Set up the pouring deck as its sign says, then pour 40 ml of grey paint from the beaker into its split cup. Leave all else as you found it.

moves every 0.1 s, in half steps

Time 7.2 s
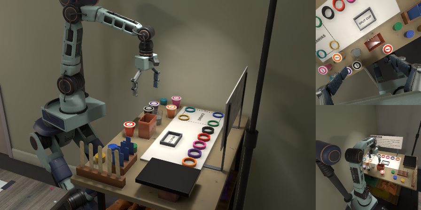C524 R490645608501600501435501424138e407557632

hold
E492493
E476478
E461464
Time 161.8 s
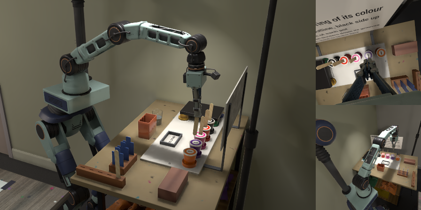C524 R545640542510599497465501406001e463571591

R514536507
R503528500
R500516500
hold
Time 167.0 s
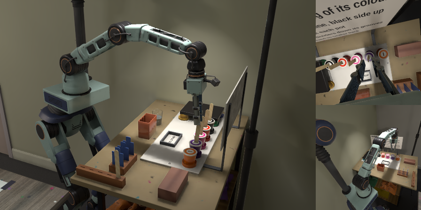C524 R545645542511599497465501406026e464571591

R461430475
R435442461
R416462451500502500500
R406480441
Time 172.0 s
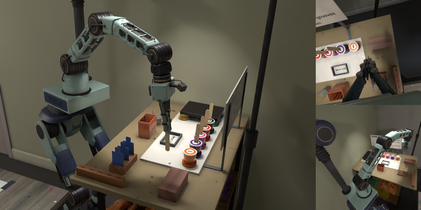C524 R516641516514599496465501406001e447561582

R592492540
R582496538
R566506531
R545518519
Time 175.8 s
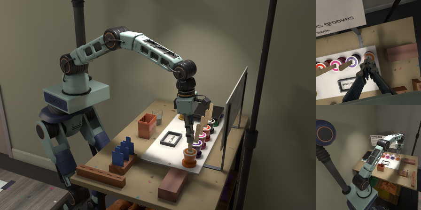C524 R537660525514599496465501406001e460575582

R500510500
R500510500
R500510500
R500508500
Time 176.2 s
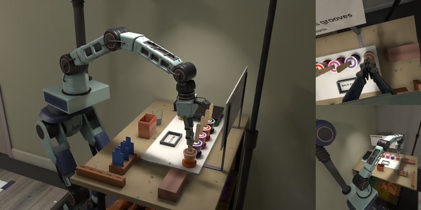C524 R537662525514599496465501406001e461576582

hold
hold
R502500499500500500520
hold
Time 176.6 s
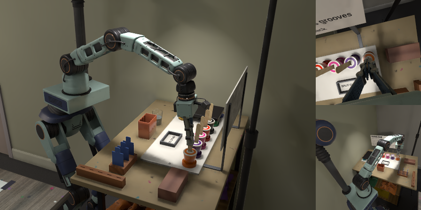C524 R537663525514599496465501406004e461576582

R500500500
hold
hold
R500490500
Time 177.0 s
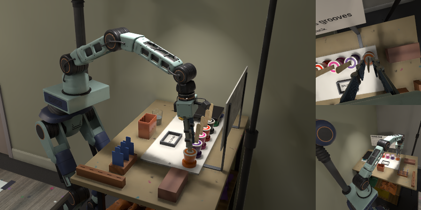C524 R537663525514599496465501406026e461576582

R500476500
R500458500
R500448500
R500446500
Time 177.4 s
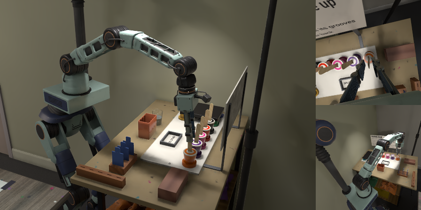C524 R537655525514599496465501406026e460574583

R500450500
R500462500
R500474500
R500488500
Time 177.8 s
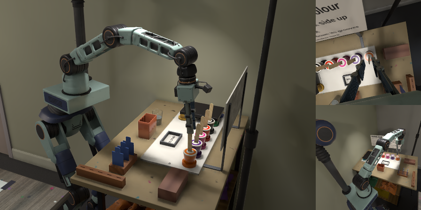C524 R537646525514599496465501406026e459573583

hold
hold
R500488500500500500540
R498478504500500500540
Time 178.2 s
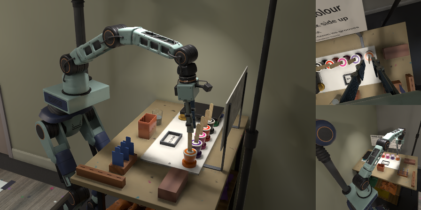C524 R537645525514599496465501406026e459573583

R485478523500500500540
R469488544501500502540
R455496567501500502540
R446506582501500504540
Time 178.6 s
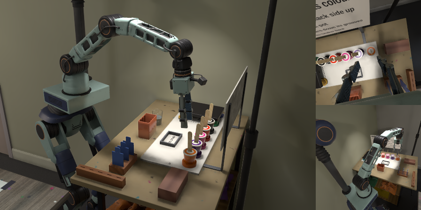C524 R531642533514599496465501406071e453561590

R440514590502502506540
R439520591504502507535
R439522589504500507500
R440524590504500507500
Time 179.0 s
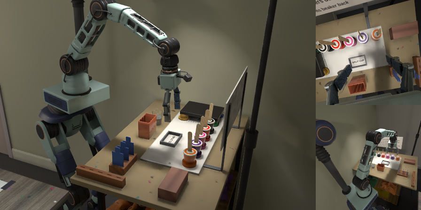C524 R520645550510599497464501407119e444547602

R440526590504502507500
R440530587502502509500
R442530586502500509500
R443532588504500507500
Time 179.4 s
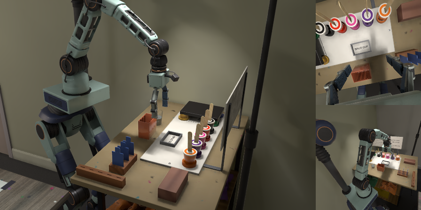C524 R506652572505600498463500407120e436539611

R445534583504500507500
R451534573504502507500
R461534559
R471532543
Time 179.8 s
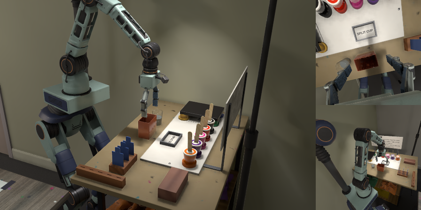C524 R495660587501600500462500408120e432536617

R484526524
R495520510
R500512500
hold
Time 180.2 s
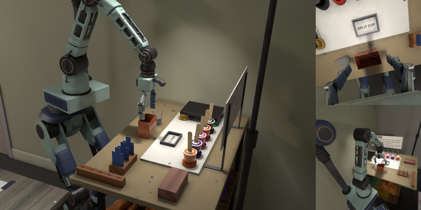C524 R493664591500600500462500408120e432536617

R500500500
hold
hold
R500510500
R500522500
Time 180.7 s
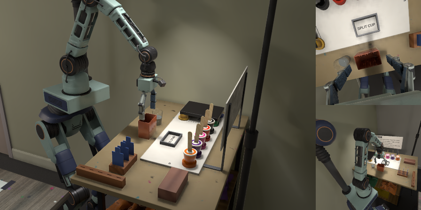C524 R493665591500600500462500408120e433536617

R500532500
R500538500
R500532500
R501522502
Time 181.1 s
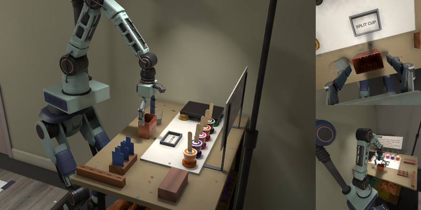C524 R493672591500600500462500408120e437539615

hold
R500502500
hold
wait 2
R500500500500500500466
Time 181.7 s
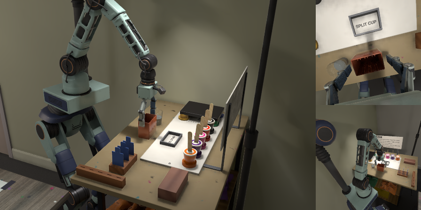C524 R493673591500600500462500408120e438539615

hold
hold
hold
hold
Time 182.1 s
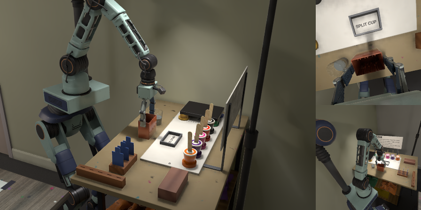C524 R493673591500600500462500408095e438539615

hold
R500492500500502500500
R500480500500504500500
R512460492
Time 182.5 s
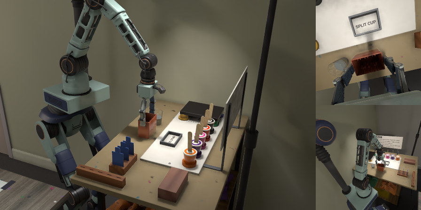C524 R493672591500600500461500408095e437539615

R532442478
R556438463
R575452449
R584472444
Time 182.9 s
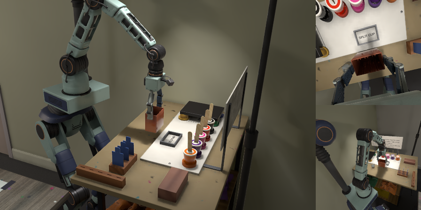C524 R504660584500600501460501408095e439540614

R584488444
R575502449
R559518461
R536526477
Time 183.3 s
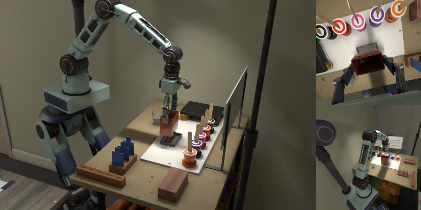C524 R519660573499600501460501408095e450549607

R513524491
R502516499
hold
R500500500
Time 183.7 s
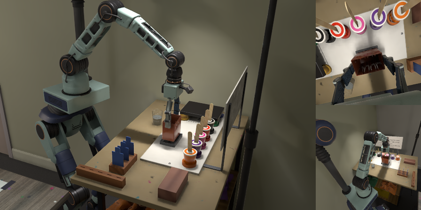C524 R521664572500600500460500408095e452551605

hold
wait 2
R500500500
R500506500
R500510500
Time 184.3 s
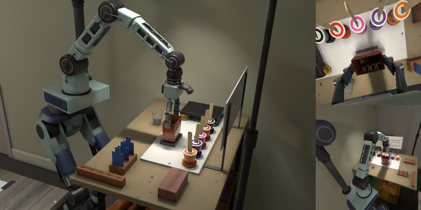C524 R521665572500600500460500408095e453551605

R500510500
R500510500
R500512500
R500498500
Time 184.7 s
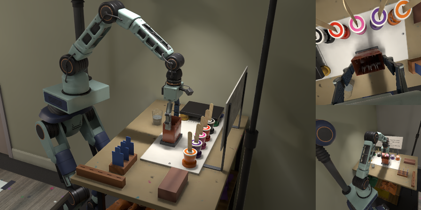C524 R521666572501600500460500408095e453552605

hold
hold
R498500501
hold
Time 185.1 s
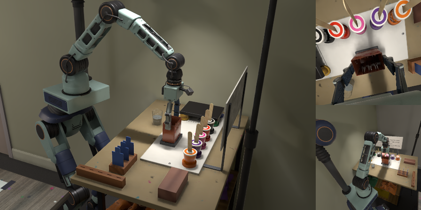C524 R521666572501600500460500408095e453552605

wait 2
R498496501
R498494501
R498498501
R500506500
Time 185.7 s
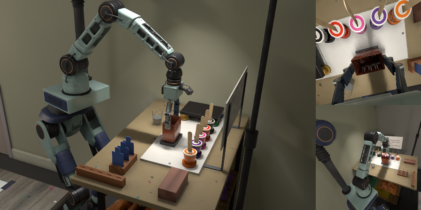C524 R521666572500600500460500408095e453551605

R500510500
R500510500
R500510500
R500510500
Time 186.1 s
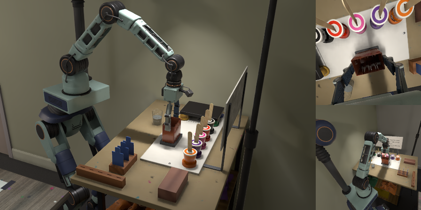C524 R521668572500600500460500408095e454552605

R500510500
R500510500
hold
hold
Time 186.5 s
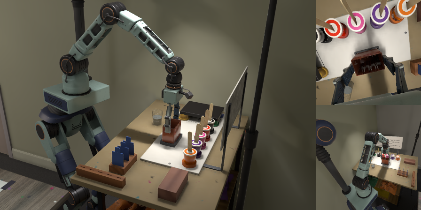C524 R521670572500600500460500408095e454553604

R498500501500502500516
hold
hold
hold
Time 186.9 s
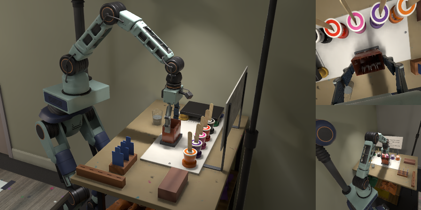C524 R521670572500600500460500408095e454553604

hold
hold
hold
hold
hold
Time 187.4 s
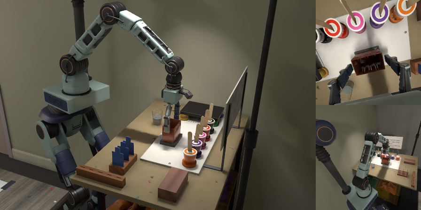C524 R521670572500600500460500409111e454553605

R500490500
R500476500500498500500
R500458500
R497446497
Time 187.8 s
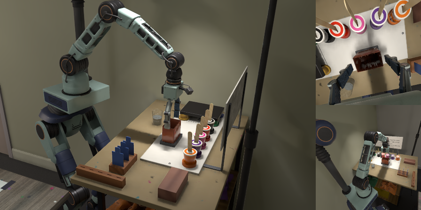C524 R521664572500600500460500408111e453551605

R479442481
R456446464
R433456446
R421470441
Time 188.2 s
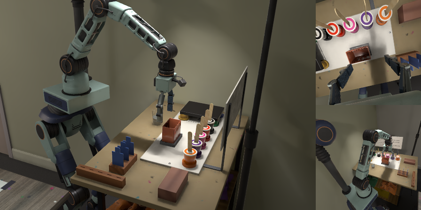C524 R510653564501600500461500408111e444545605

R415480433
R415486431
R415494431
R415498433
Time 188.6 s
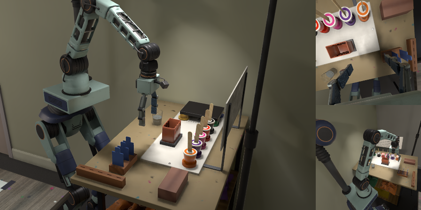C524 R492651549501600500461501408111e435542602

R417504436
R423510440
R437516451
R452522462
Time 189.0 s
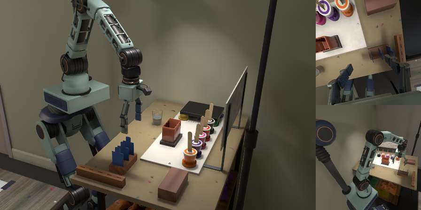C524 R477653537501600500461501408111e429541598

R473524478
R489522491
R499514498
hold
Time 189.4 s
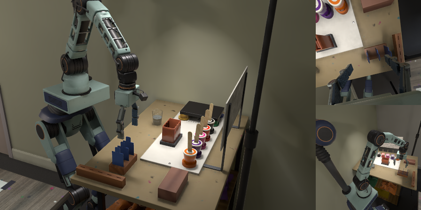C524 R474657535501600500461500408111e429542596

hold
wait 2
R500500500500500500460
R500500500500500500460
R500500500500500500460
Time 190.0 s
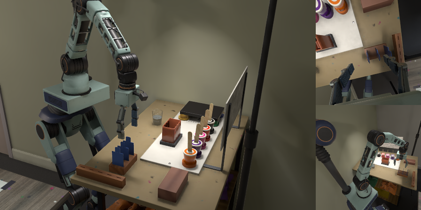C524 R474657535500600500460500408099e429542596

R500500500500500500460
R500500500500500500460
R500500500500500500460
R500500500500500500466
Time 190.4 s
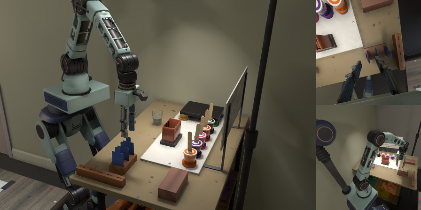C524 R474657535500600500460500408043e429542596

hold
hold
hold
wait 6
R500504500
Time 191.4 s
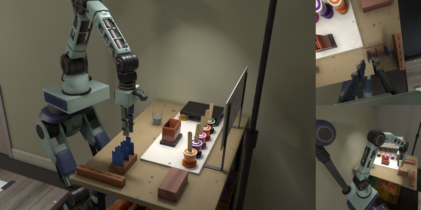C524 R474657535500600500460500408024e429542596

R500512500
R498522501
R500534503
R501536502
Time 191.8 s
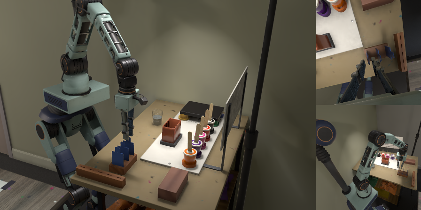C524 R474663535500600500460500408024e430544594

R500528500
R500516500
hold
hold
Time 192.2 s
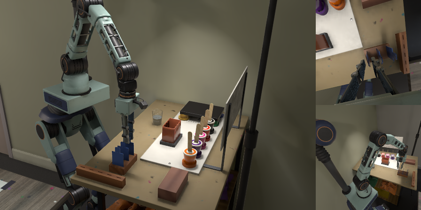C524 R474666535500600500460500408024e432545593

hold
hold
hold
R500500500500500500476
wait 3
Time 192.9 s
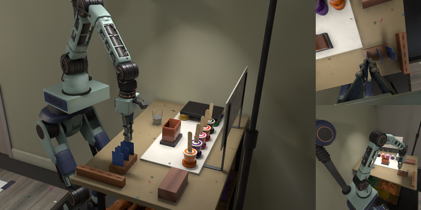C524 R474666535500600500460500408002e432545593

hold
hold
R500496500
R500484500
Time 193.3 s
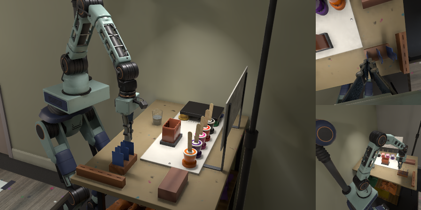C524 R474665535500600500460500408002e432545593

R501468502
R505456503
R516450513
R537448531
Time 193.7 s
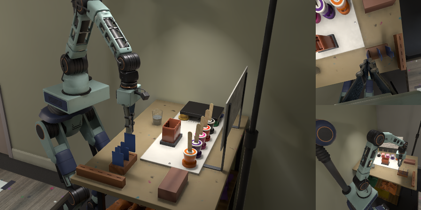C524 R477655537501600500460500408002e430542596

R554446546
R566446557
R572448560
R574452563
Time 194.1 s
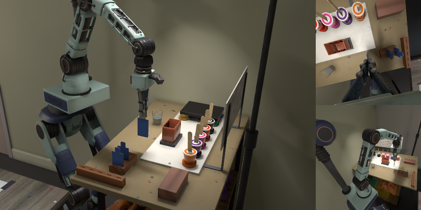C524 R491644550500600500461500408002e431540604

R577454566
R577458566
R580462566
R580468566
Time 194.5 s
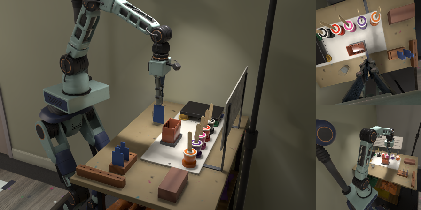C524 R508635564500600500461500408002e436540608

R577474563
R573486561
R558502550
R538520533
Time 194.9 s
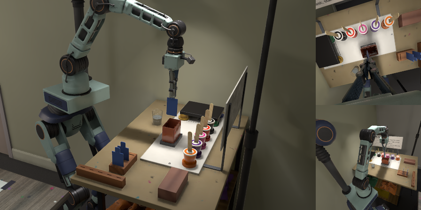C524 R522633576500600500461500408002e443543611

R521530516
R508530506
R501520502
R500508500
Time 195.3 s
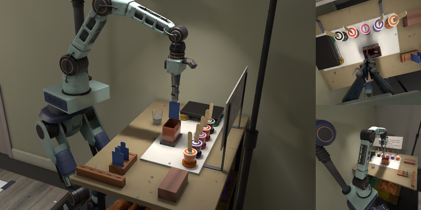C524 R523638577500600500461501408002e446545610

hold
R500500500
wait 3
R498504501
R498508501
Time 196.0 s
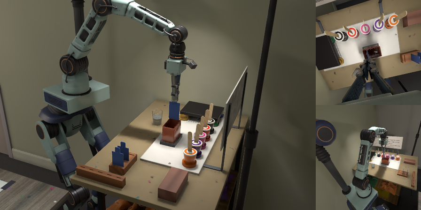C524 R523639577500600500461501408002e446545610

R498512501
R498512501
R498512501
R500512500
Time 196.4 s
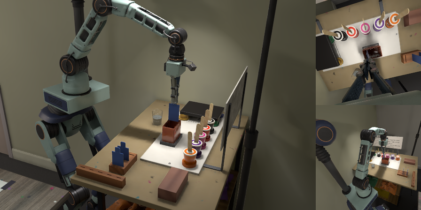C524 R523641578500600500461501408002e446545610

R500512500
R500512500
R500512500
R500514500
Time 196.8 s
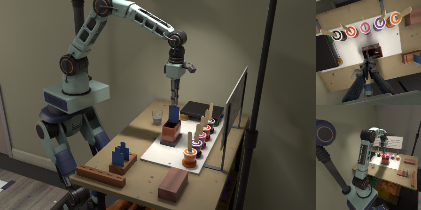C524 R523643578501600500461501408002e447545610

R500514500
R498512501
R498512501
R500512500
